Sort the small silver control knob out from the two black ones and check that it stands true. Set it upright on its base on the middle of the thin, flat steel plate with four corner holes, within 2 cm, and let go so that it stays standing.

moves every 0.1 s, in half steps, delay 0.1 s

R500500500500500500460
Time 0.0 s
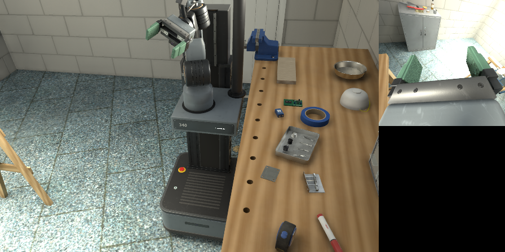C537 R475594480439512422425460553094e499597603

R510504489500496500460
R527510475500488500460
R549522457503478501500
R569532443504470502460
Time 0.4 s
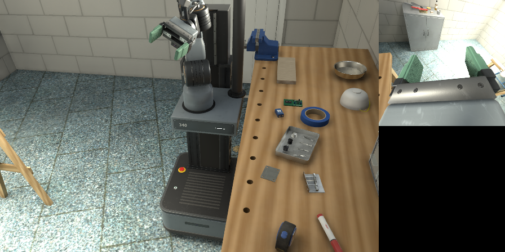C537 R481596475446512417421460546081e498596600

R582540438505466501460
R587544442506464499460
R591546449506464499467
R593550457507464500500
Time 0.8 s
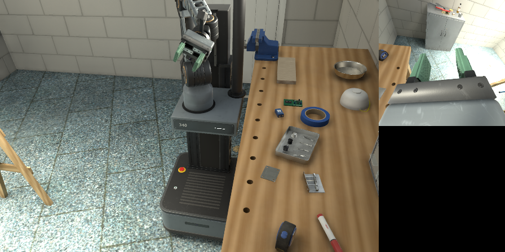C537 R499605463468516407412458523045e496592591

R594554463509464499500
R594556470512464497500
R596558478512464497500
R598560485512464497500
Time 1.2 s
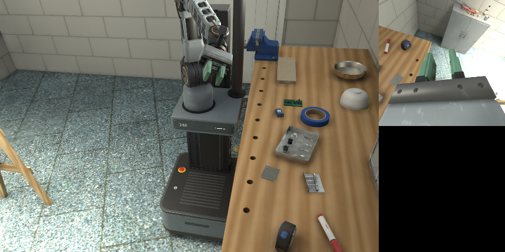C537 R519617456493524403409458496030e496590583

R595564493515466498500
R594566498517466497500
R594566505517466497500
R591568514518466499500
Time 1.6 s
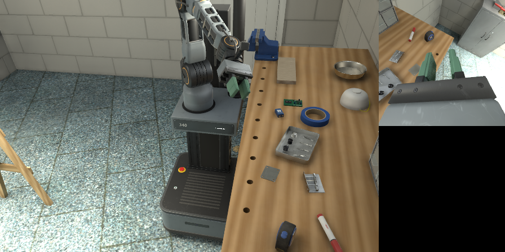C537 R542633456519536409414462467030e498589575

R588570520520468498500
R587570526522468499500
R584570532522468499500
R578570538521470500500
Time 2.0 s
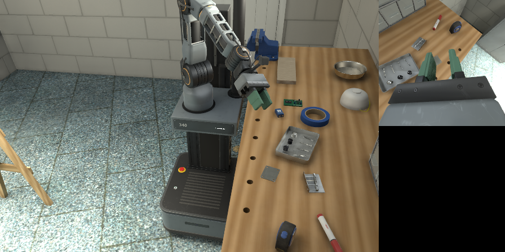C537 R558646460537548420422469445030e502588568

R573572545523470500500
R568572548523472500500
R565572555524472502500
R559568558525472504500
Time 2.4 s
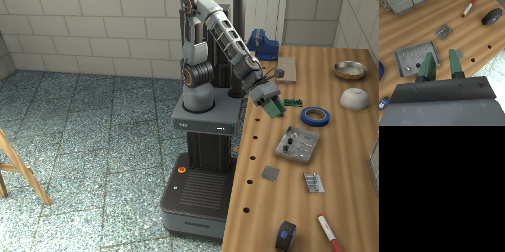C537 R575663472552562441438480424030e506589562

R555568563526474505500
R550568566526474505500
R540562565526476505500
R532552558524480505500
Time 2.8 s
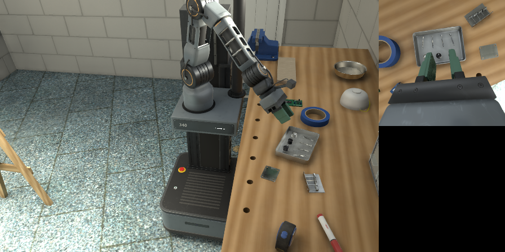C537 R584675484558572462452492413030e511590556

R523540547516486504500
R516530535512488505500
R508518521508492502500
R503506510
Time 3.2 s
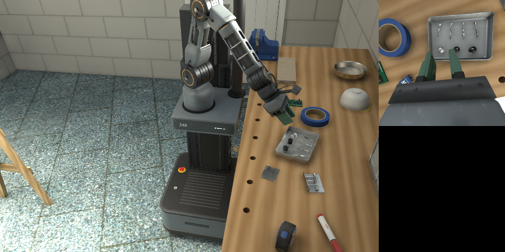C537 R588682492558577474460500408030e514591554

R499500503
hold
hold
hold
R510516497
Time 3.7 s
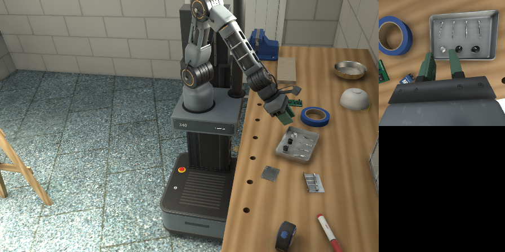C537 R588683492559577474460500408030e514591554

R518532492
R523540489
R524536490
R524536490
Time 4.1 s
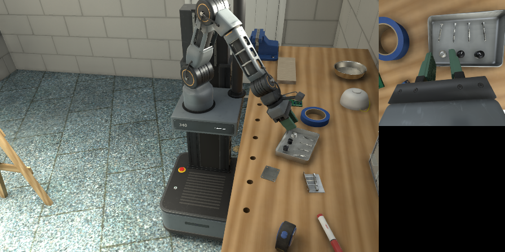C537 R592690490559577474460500408030e521593548

R526534489
R520526491
R513516495
R505506497
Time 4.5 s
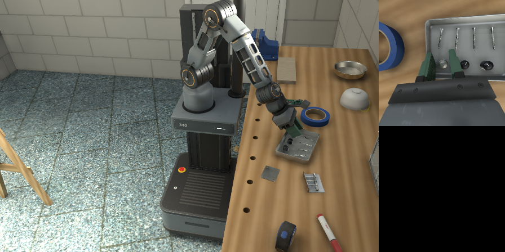C537 R597696489559577474460500408030e526597543

hold
hold
R500500500501502502470
hold
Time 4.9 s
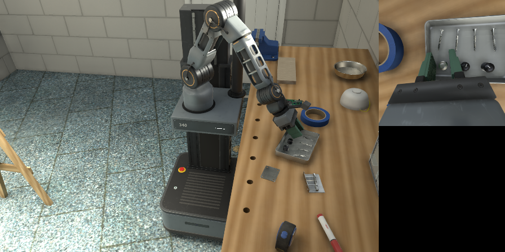C537 R597696488558577474460500409030e527597543

R500500500500500500500
hold
hold
hold
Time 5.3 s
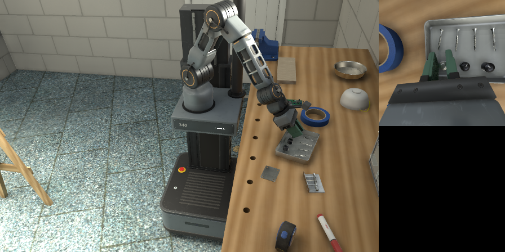C537 R597696488558577474460500409017e527597543

hold
hold
R500478500
R497456495
R483446475500504500500
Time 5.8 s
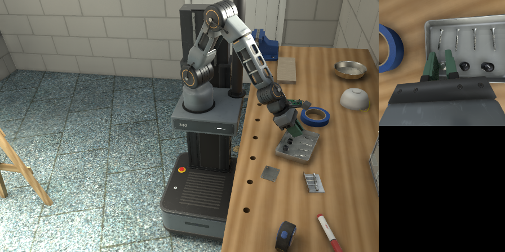C537 R597693488558577474460500409017e524595545

R468448449500510500500
R454466430500514500500
R446486420500516500500
R443498415500516500500
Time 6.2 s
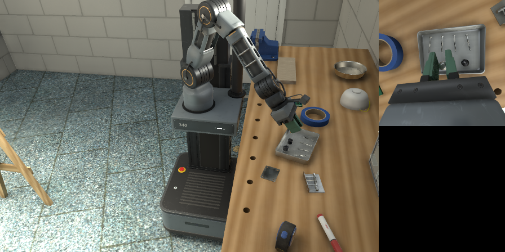C537 R589684477556577470453500412017e520594544

R443500415500516500500
R443500415500518500500
R443502415500518500500
R442508416498516501500
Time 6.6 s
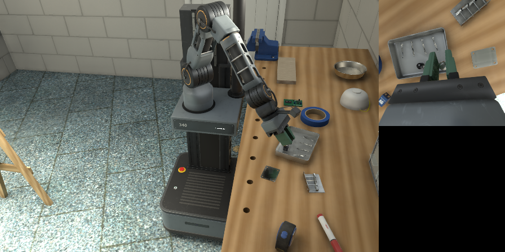C537 R577684458552577464442501419017e518597536

R445516421498516501500
R454528434500514500500
R467538452500510500500
R481540472
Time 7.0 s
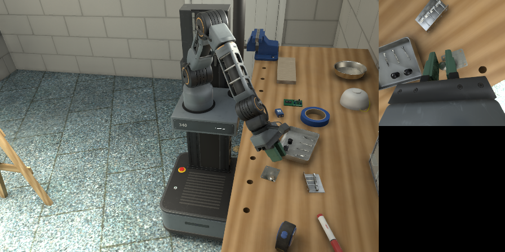C537 R566689442548577459434501425017e517602527

R493534488
R498520497500502500500
hold
hold
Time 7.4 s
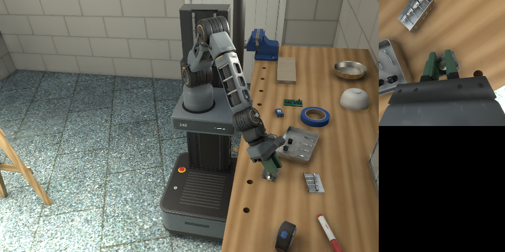C537 R564694440547577457432500426017e518604524

hold
R500500500
R500504500
R500506500
R500508500
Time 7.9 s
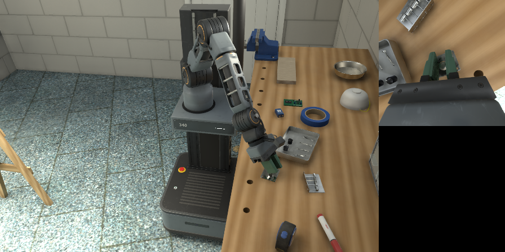C537 R564695440547577457432500426017e518604523

R500508500
R500508500
R500506500
R500500500
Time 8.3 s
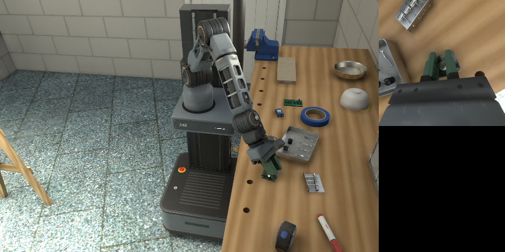C537 R564696440547577457432500426017e518605523

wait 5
R500500500500500500519
hold
R498500501
hold
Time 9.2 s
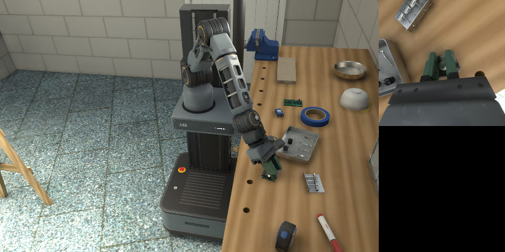C537 R564696440547577457432500426017e518605523

hold
hold
R500498500500500500540
R498486501500500500540
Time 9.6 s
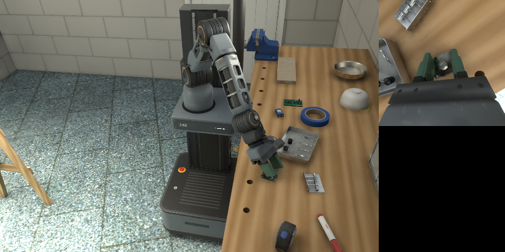C537 R564696440547577457432500426040e518605523

R496470505499500498540
R488446512499500498540
R480426517
R472416523
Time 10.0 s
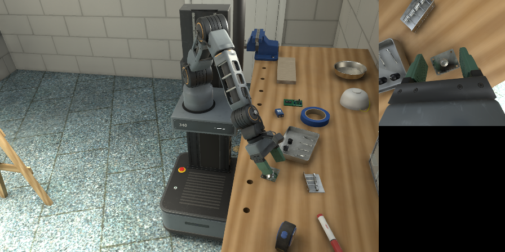C537 R562688441547577457432501426076e515600530

R468420528
R471434526
R475448521
R485472514
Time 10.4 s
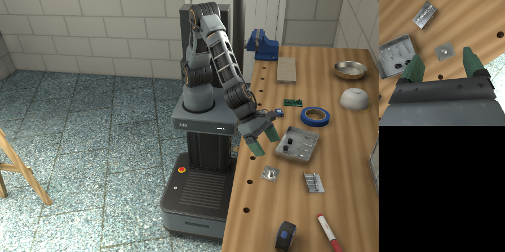C537 R556672447547577457432500426089e510594541

hold
hold
hold
hold
